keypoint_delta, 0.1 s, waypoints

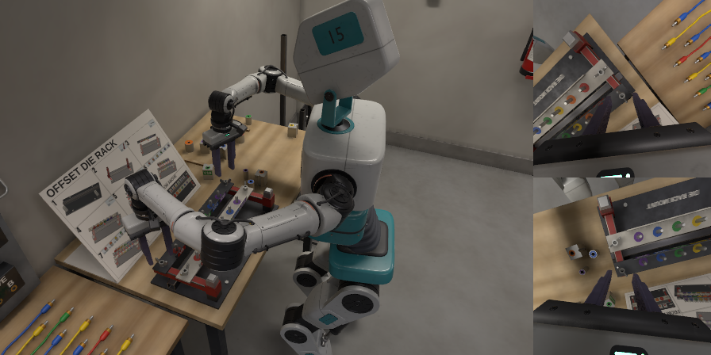R -155 868 1112, -3 100 0, -72 -2 -69, 48. L -311 892 753, 0 100 0, -82 0 -58, 49. Base. Camera 1004, -1 63 77, 100 1 0

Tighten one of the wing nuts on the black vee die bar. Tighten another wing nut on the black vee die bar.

R496510500493498512523502488 L501499500500500501500500501 B500500500
